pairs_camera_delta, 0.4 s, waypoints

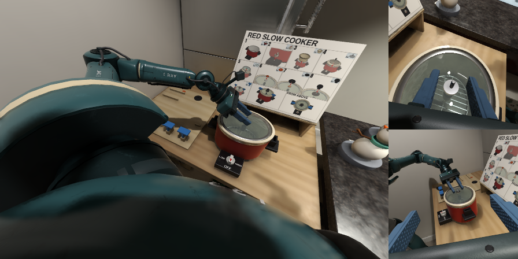R 485 27 193, -75 -36 55, 65 -57 51, 110. L 197 -46 482, 79 56 25, -31 71 -63, 43. Base. Head 50 49. Camera 504, 0 -66 -75

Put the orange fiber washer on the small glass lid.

R: position x=+0 y=+0 z=+0 | L: position x=-26 y=-55 z=-1 rotation rx=+0.1 ry=-5.5 rz=-3.5 grip=+3 | base forward=+0 left=+0 turn_left=+0.0
